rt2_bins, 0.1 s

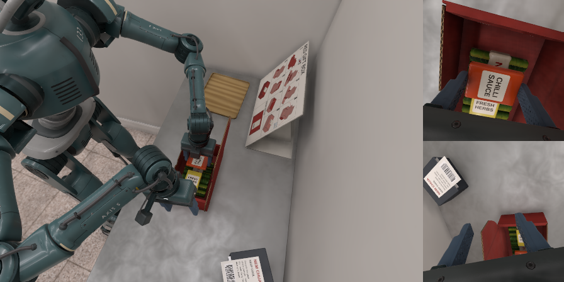R 485 -215 997, 25 1 -97, -97 -5 -25, 64. L 452 34 823, 0 -1 -100, 100 2 0, 74. Base. Camera 595 -441 1658, -12 56 -82, 96 27 5

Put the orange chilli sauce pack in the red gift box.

0 128 128 128 128 128 128 107 128 128 122 128 128 128 92 128 128 128
